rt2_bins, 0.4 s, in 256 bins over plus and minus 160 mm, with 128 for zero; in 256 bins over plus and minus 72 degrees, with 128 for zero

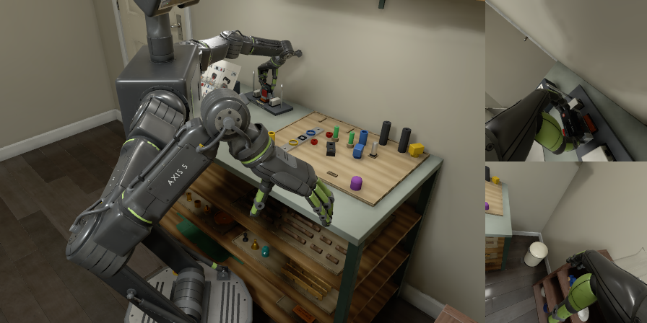R 316 -460 359, 0 0 -100, 100 0 0, 96, tips 15 -12 123, 21 106 124, 4 106 125, -13 107 122, -28 104 102. L 331 761 97, -11 -5 -99, 56 -83 -2, 53, tips 16 -10 125, 23 -78 126, 6 -78 125, -10 -43 56, -22 -42 51. Base. Camera 248 -975 801, -2 84 -55, 100 2 -1

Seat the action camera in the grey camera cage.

0 128 128 128 128 128 128 0 128 128 128 128 128 128 128 128 128 128 128 128 128 128 128 128 128 145 127 128 128 154 128 128 128 128 128 128 128 128 128 128 128 128 128 128 128 128 128 128
